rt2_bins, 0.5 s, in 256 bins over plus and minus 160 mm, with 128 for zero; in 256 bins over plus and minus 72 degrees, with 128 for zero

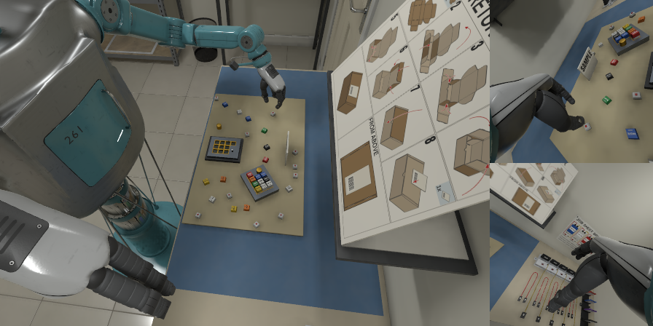R 472 -287 529, 0 0 -100, 100 0 0, 96, tips 15 -12 123, 21 106 124, 4 106 125. L 460 419 97, 0 0 -100, -93 37 0, 19, tips 15 -23 124, 16 -70 125, 6 -43 74. Base. Camera 628 -307 818, -20 52 -83, 95 32 -3

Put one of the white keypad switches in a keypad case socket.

0 128 128 128 128 128 128 0 128 128 128 128 128 128 128 128 128 128 145 101 128 128 128 200 128 128 128 128 128 128 128 128 128 128 128 128
